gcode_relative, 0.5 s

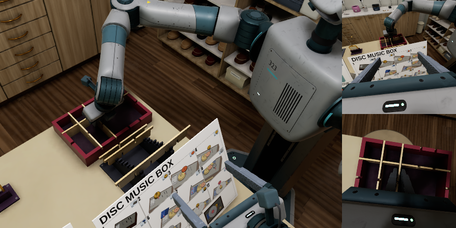R 624 -309 42, 11 -39 -92, -96 -29 0, 15. L 518 173 320, 1 -86 -51, -99 -8 11, 128. Camera 759 383 906, -35 -54 -77, -88 47 7

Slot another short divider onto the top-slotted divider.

T1 G91 G1 X-0.6 Y3.7 Z53.8 A0.0 B0.0 C3.8 S14.8
